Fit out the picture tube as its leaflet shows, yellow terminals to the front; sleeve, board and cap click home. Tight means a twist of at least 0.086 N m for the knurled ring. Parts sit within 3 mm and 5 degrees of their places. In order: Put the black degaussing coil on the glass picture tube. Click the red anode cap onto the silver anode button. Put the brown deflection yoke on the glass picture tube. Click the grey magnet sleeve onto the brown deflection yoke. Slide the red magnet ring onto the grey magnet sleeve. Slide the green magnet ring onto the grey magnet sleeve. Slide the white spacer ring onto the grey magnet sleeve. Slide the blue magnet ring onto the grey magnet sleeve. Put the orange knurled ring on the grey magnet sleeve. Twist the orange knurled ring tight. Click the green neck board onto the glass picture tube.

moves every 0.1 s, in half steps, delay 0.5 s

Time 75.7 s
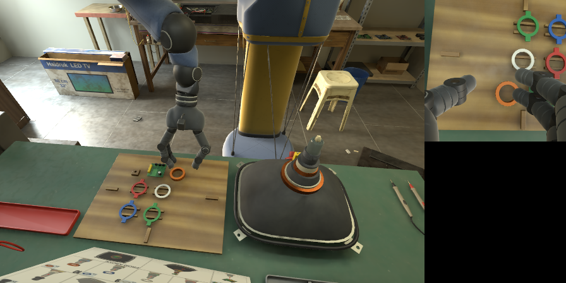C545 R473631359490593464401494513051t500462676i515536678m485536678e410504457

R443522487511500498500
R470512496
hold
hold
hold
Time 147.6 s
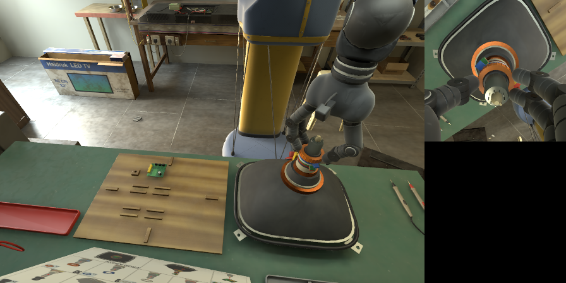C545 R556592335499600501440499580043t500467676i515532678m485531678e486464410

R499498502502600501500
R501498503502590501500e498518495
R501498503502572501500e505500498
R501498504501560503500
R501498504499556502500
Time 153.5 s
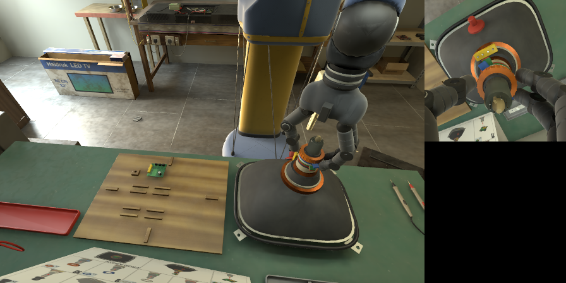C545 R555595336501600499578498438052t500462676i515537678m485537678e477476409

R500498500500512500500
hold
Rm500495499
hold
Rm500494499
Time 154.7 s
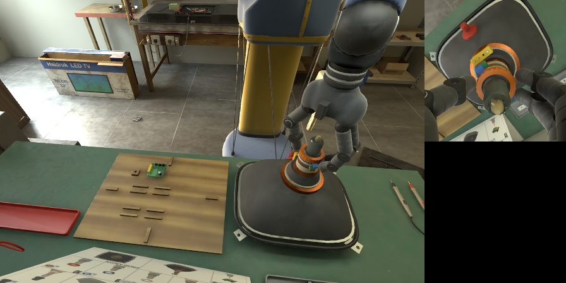C545 R555595336502600499568498427053t500462676i515537678m485539678e476478409

Rm500498500
Rt500504500i500495499m500499500
Rt500505500i500494499m500500501
Ri500495500m500501500
Rt500505500i500501500
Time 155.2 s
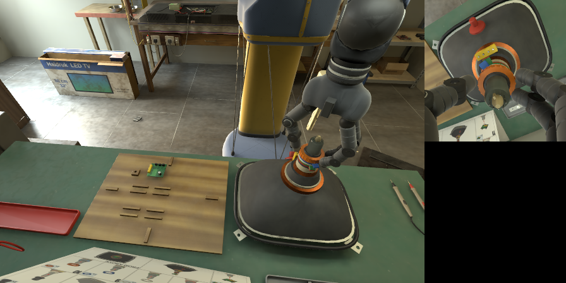C545 R555592336500600500579500439051t500462676i515537678m485534678e478475409

Rt500502499i500498499m500497499
Rt500507498i500493498m500492498
R504498501t500512497i500489498m500488498
Rt500513497i500489498
R503496503500498500500t500514496m500489498
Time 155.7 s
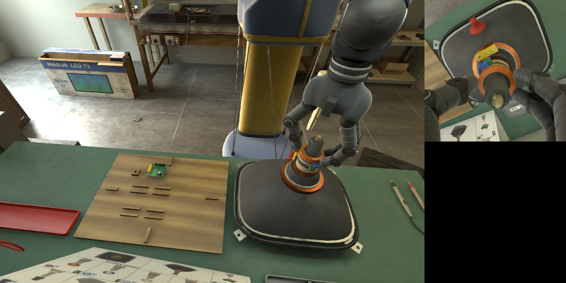C545 R555592336500600500579500439046t500466677i515534678m485535678e478475409

R503496503500486500500i500490498
R504498501500472500500e509492499
R504496501500460500500
R504496501498450499500
R504496501498444499500
R504496501500440500500e514482503
R504496501500438500500
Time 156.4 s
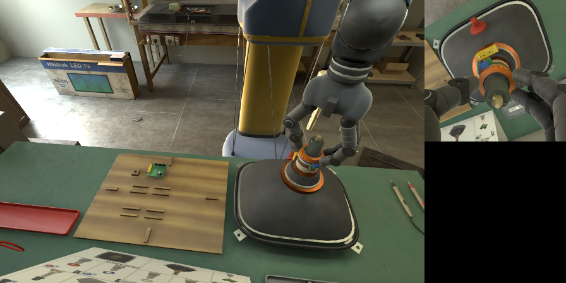C545 R555592336500600500581500442043t500467676i515532678m485533678e479475409

R504496501498444499500t500510497i500493498m500492498
R504496501498466499500t500504499i500498499m500497499
R503496503500486500500t500499500i500501500m500501500
Rt500499500i500503500m500503500
Rt500498500i500503500m500503500
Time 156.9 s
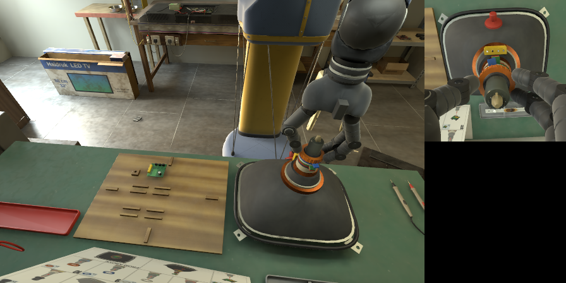C545 R555592336500600500598500483043t500467676i515531678m485533678e481470410

hold
Rm500501500
hold
hold
R504508501500514500500t500499500i500502500m500501500
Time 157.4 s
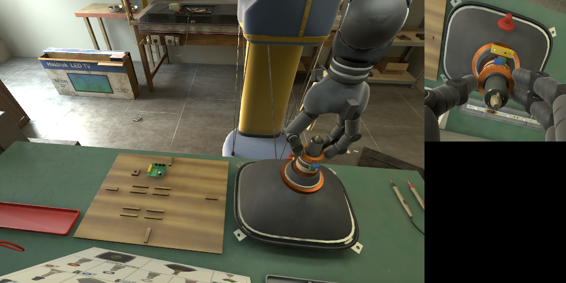C545 R555592336500600500599500510046t500464676i515532678m485534678e482467410

R504516501500528500500
R501514503500550500500e497528490
R502504501500570500500m500501500e492526493
R503498503500578500500t500499500i500501500
R503496503499574502500
R501496503499558502500
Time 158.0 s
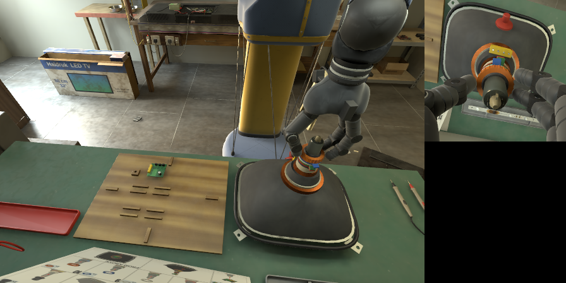C545 R555593336500600500600500503051t500462676i515536678m485536678e482468410

R501498503502542501500
R502498501500530500500
R502498501500522500500
R503498503500518500500e503506497
R501498503500518500500
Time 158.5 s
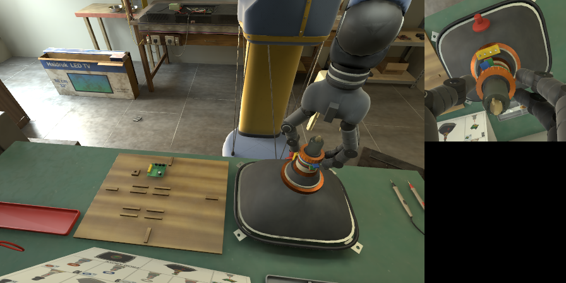C545 R555595336500600500584500445053t500462676i515537678m485537678e479475408

hold
hold
R501498503m500498500
hold
Rm500497500
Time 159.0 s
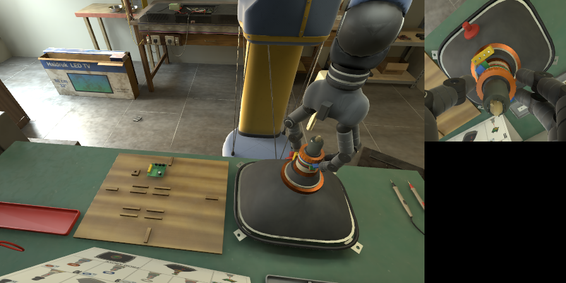C545 R556595336500600500568500427054t500462676i515537678m485539678e478478408

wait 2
R500496500500486500500
R500494500500474500500m500496499
R500484500500472500500
R501476503499478502500
R501480503499488502500m500501500
R503492503500496500500
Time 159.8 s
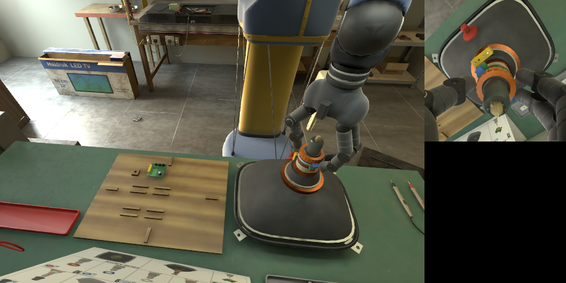C545 R556595336500600500566500425054t500462676i515537678m485539678e478478408

R502498501
Rt500504500i500496500m500497500
Rm500496500
Rt500505500i500496500
Rt500505500i500496500m500496500
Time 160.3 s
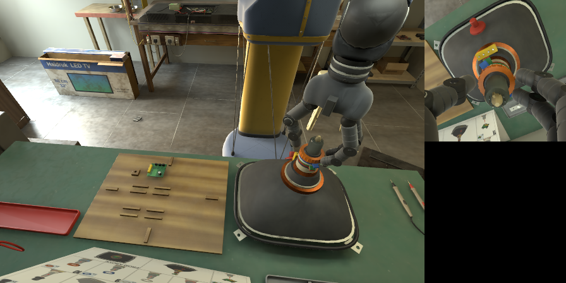C545 R555591336500600500579500439052t500462676i515537678m485536677e479475409

Rt500501500i500496500m500500501
Rt500499500i500496500m500501500
Rt500506498i500497499m500496499
Rt500513497i500493498m500491498
R501498503500498500500t500517495i500489497m500488497
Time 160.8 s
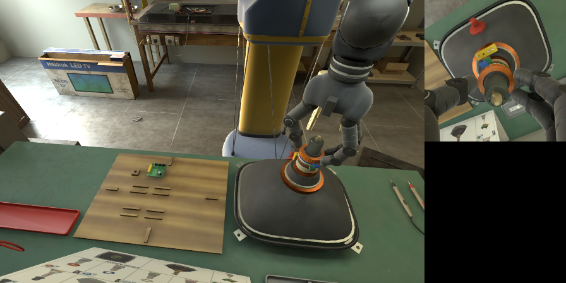C545 R555592336500600500579500439045t500466676i515533678m485534678e478475409

R503498503500486500500
R504498501500470500500t500515496i500488497m500488497
R504498501500452500500t500511497i500491498m500491498e513486500
R504498501498436499500t500507499i500495499m500495499
R504498501498418499500t500504500i500497500m500497500
R504498501498404499500e520472505
R504498501500398500500
R504498501500394500500i500497499e526468505
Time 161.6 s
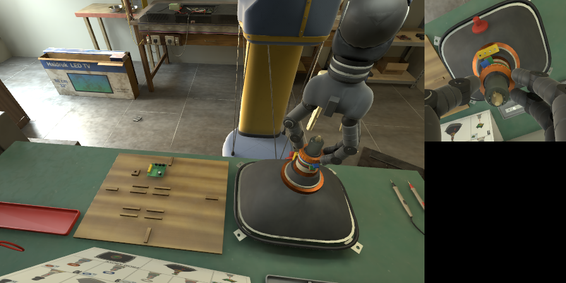C545 R555592336500600500585500448040t500469676i515531678m485532677e479474409

R504498501498394499500
R506498502499394497500e525466507
R506498502501392498500t500506498
R506498502500392500500
R506498502498394499500e532470507
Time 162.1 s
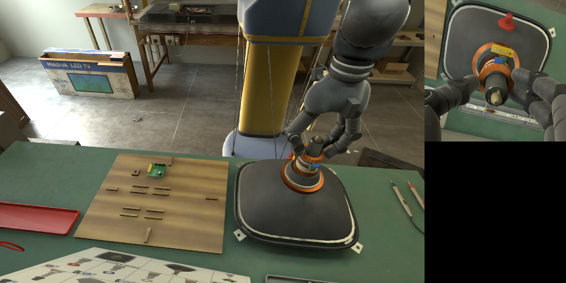C545 R555591336500600500598500520042t500467677i515531678m485532678e483466410

R505498504499394497500
R505498504499392497500e537468509
R505498504500390500500
R507498505498392499500
R507498505499394497500
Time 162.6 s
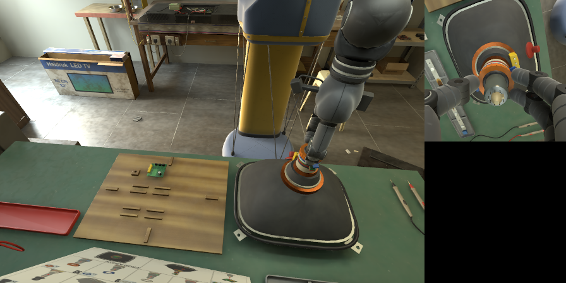C545 R555591335500600500538500593042t500467676i515531678m485532678e491456412

R504498506501406498500
R502498505500424500500e510500497
R503498503498448499500e488516492
hold
R503498503500494500500
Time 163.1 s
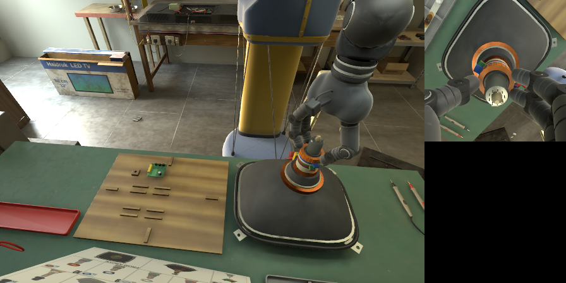C545 R556591335500600500443500582042t500467676i515532678m485532678e501446416

hold
R503500503
Rt500502500i500497500m500498500
Rt500501500i500499500m500499500
Rt500499500i500501500m500501500
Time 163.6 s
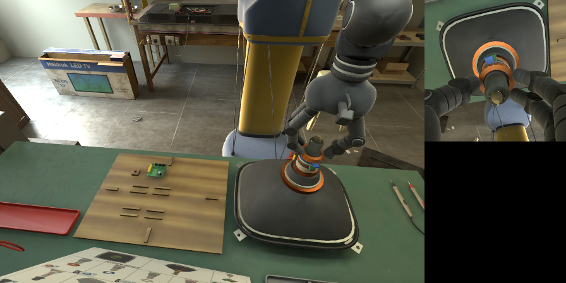C545 R556591335500600500407500537041t500468676i515532678m485532678e503444417

Rt500497500i500503500m500503500
Rt500496500i500504500m500504500
Rt500496500i500504500m500504500
Ri500503500
Rt500498500i500501500m500502500
R500500500500508500500e489518490
R496506492500520500500t500499500e472538482
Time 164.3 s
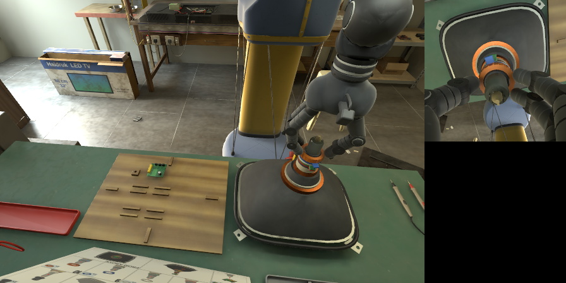C545 R556591336500600500407500536044t500466676i515534678m485533678e503443417

R491512489500530500500t500499500e462554476
R494516494500536500500e459560477
R497512501500538500500e459560479
R501504503499538502500e460558482
R501498503499536502500e464554483
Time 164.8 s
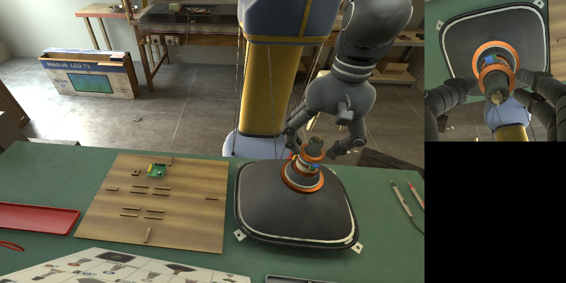C545 R556592336500600500408500538053t500462676i515537678m485537678e502444416

R501498504500534500500e467554484
R501498504502530501500e475548487
R501498504502526501500
R501498503499522502500
R503496503499520502500
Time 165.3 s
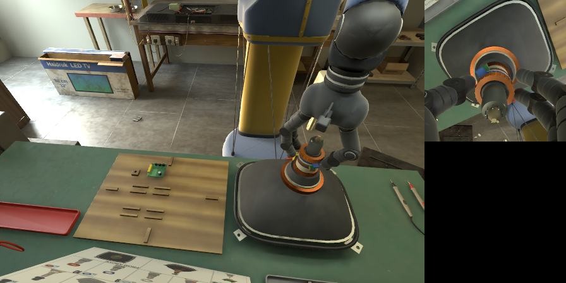C545 R554595334500600500424500565053t500461676i515537678m485538678e490457412

R503498503500514500500
R501498503500508500500
hold
hold
hold
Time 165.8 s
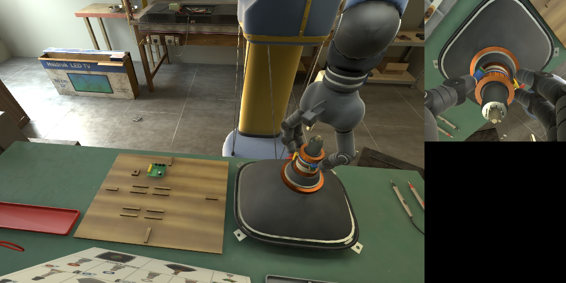C545 R554595334500600500444500583053t500461676i515537678m485538678e484466410

hold
R504498501500478500500
R504498501500454500500
R508498503500432500500
R509496505498416499500e528472504
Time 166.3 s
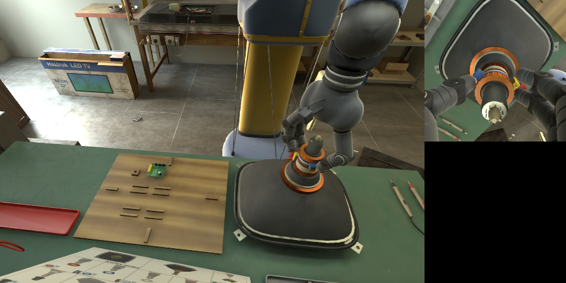C545 R553595334500600500450500587053t500461676i515537678m485538678e483467410

R511496506498406499500e532466507
R507496509498404499500e530468506
R505496510500406500500e528470505
R499496510500408500500e521476505
R499496510500416500500e497500501
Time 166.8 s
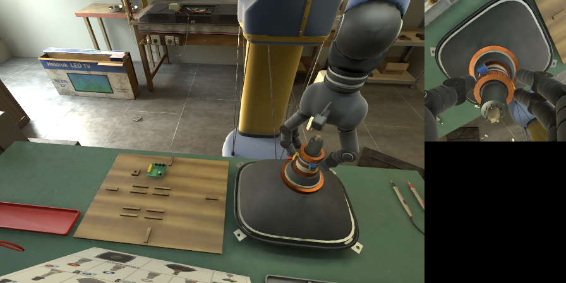C545 R554595334500600501422500562053t500461676i515537678m485538678e486464410

R497498509501426498500e472528495
R496498505501440498500e465540490
R497500501500450500500e482530492
R502498501499460502500
R504496501500466500500
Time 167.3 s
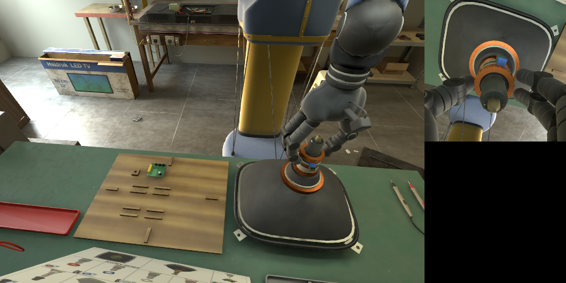C545 R555595336499600500402499481054t500461676i515537678m485538678e493454413

R504496501500474500500
R502496501500482500500
R500498500500490500500
hold
R501498503
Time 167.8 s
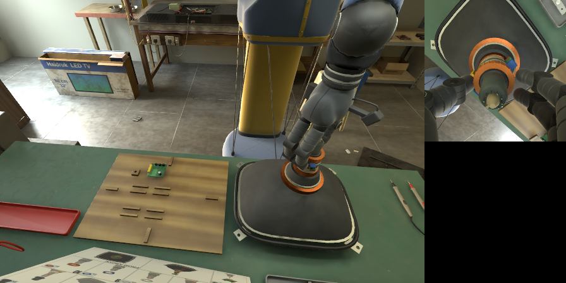C545 R554595337500600500422500437054t500461676i515537678m485538678e488459412

hold
hold
hold
R503492503500516500500
R504486501500532500500
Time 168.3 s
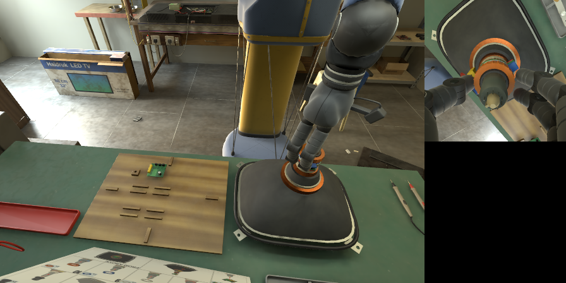C545 R554595336500600501430500428054t500461676i515537678m485538678e489457412

R509482499499538502500
R515480494499536502500
R512486496500522500500
R507492498500508500500
hold
Rt500504500i500496500m500496500
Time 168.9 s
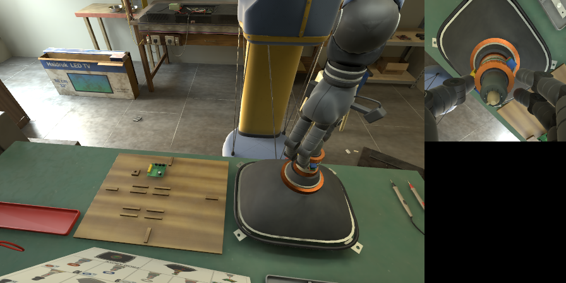C545 R554593336500600500420500440054t500461676i515537678m485538678e488458413

Ri500495500m500495500
Rt500504500i500495500m500495500
Rt500504500i500495500m500495500
Rt500504500i500495500m500495500
Rt500501500i500499500m500499500
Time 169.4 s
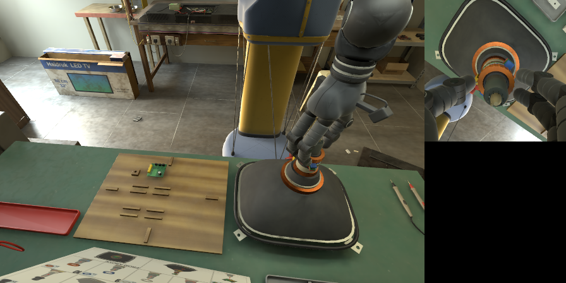C545 R556591335500600500413500451053t500461676i515537678m485537678e489458412

Rt500503499i500498499m500497499
Rt500506498i500496498m500495498
R503498503500502500500t500508498i500494498m500494498
R503498503500516500500
R502498501500534500500i500494499m500494499
R502498501500556500500m500493499
R502498501500574500500
R502498501499592502500
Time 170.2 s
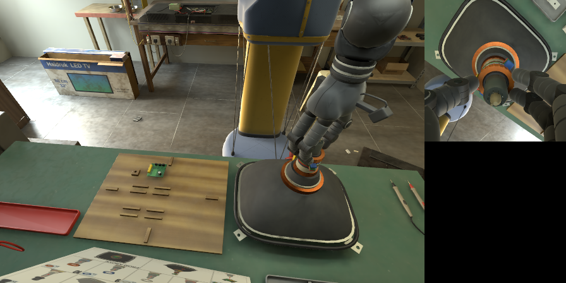C545 R555591335500600500413500451043t500466676i515532678m485532678e489458412

R502498501501602503500
R504498501502604501500e487538489
R502498501500602500500
R502498501499602502500
R502498501501602503500
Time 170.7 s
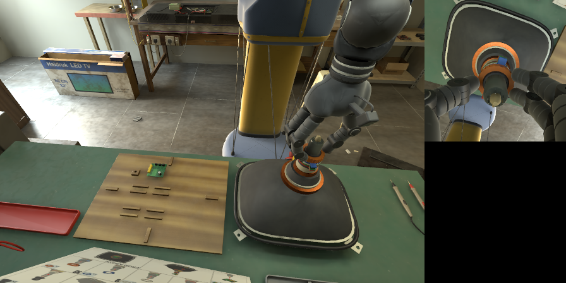C545 R555591335501600500400501495042t500467676i515531678m485531678e485463411

R502498501502602501500
R502500501500600500500e488538492
R501498503499602502500
R501498503501602503500
R502500501502602501500e496532492
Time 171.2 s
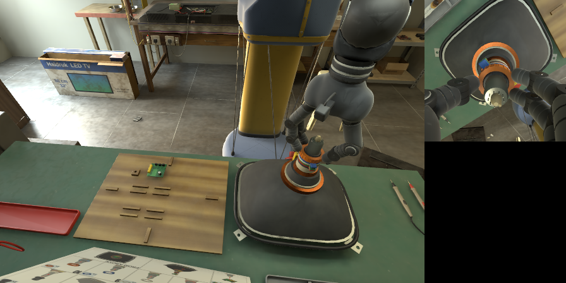C545 R555591335500600500438500578042t500467676i515531678m485531678e480472409

R502500501502602501500
R501498503499602502500
R501500503499600502500
R501500503502600501500e498526495
R501498503502596501500e504494499
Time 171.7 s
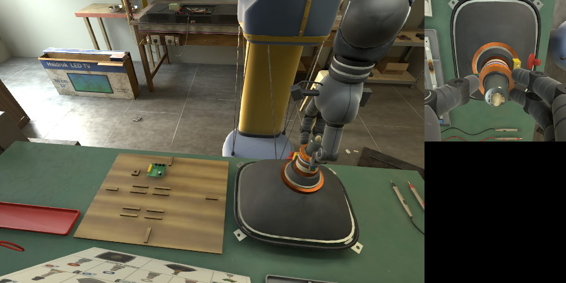C545 R555591335500600500526500597042t500467676i515531678m485532678e476481408

R502500501500588500500e515456505
R502498501500576500500e523438508
R501498503500566500500e523446508
R502500501500558500500e520460505
R502500501500550500500e514476503
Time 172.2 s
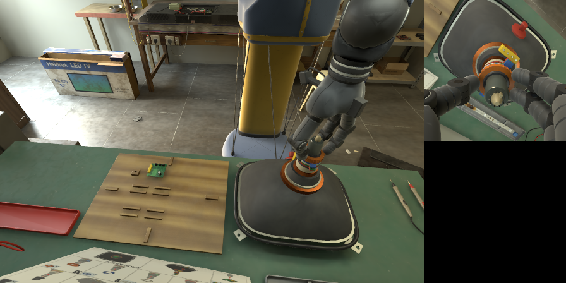C545 R555592335500600500593500538042t500467676i515531678m485532678e474488407

R501500503500546500500
R501500503500542500500
R501500503500540500500e495516496
R501500503500538500500
R501500503500534500500e503504497
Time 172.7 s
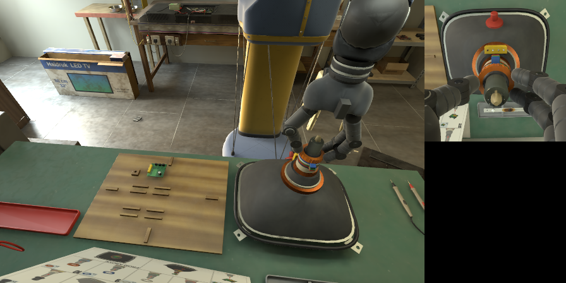C545 R555592335500600500597500475041t500467676i515531678m485531678e479475409

R501502503500530500500t500505500i500497500m500495499e508490501
R503502503500522500500
hold
hold
R500500500t500504499i500498500m500496499
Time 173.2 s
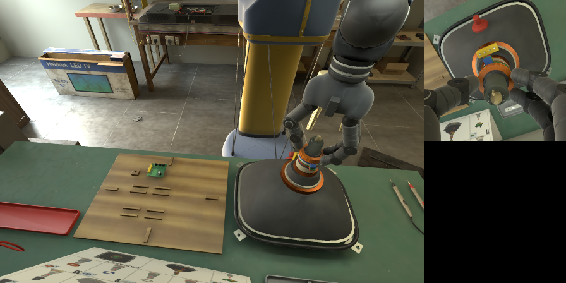C545 R555592335500600500582500443041t500467676i515530677m485531678e478475409

R500498500t500502500i500499500m500498500e504498499
Rt500499500i500501500m500501500
R501498503t500498500i500502500m500502500
Rt500497500i500503500m500503500
Rt500496500i500504500m500504500
Ri500504500m500504500
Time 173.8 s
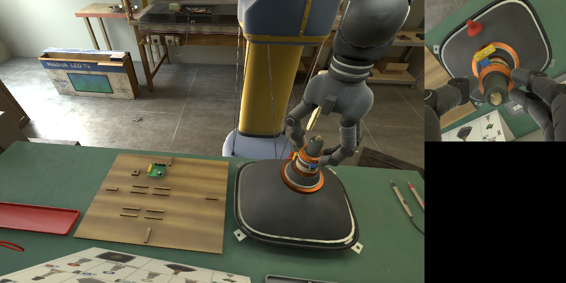C545 R555591336500600500574500433041t500467677i515530678m485531678e479473409

hold
R503494503
R502478501i500501500
R499464497
R482462479
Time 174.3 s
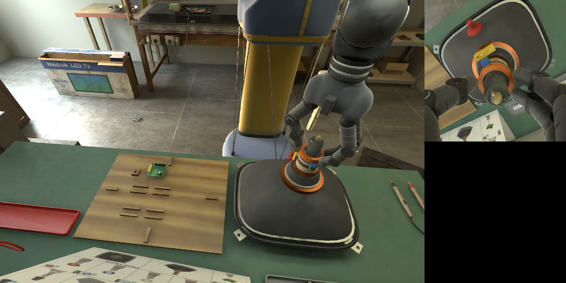C545 R555591336500600500574500433048t500463677i515533678m485534678e479472409

R459470458500498500500t500497499i500504500m500504499
R432476453496490501500t500496499i500505500m500505499
R414480466491478501500t500496500i500505500m500504500e458484524
R404490501480456504500e421474545
R408502534472438507500e391476564
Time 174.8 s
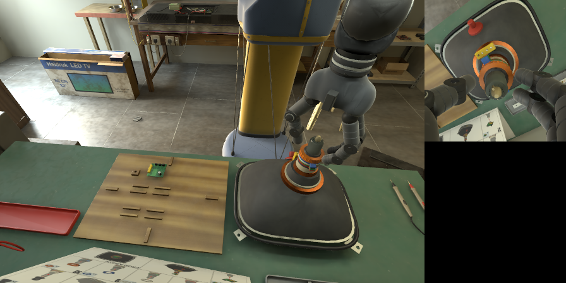C545 R555588335500600500574500433052t500461677i515536678m485537678e479470410

R418514548468430512500e389484569
R427524545467428516500e403490566
R438530538469428521500
R441532535472430526500e409538549
R446534532475430529500e400574544
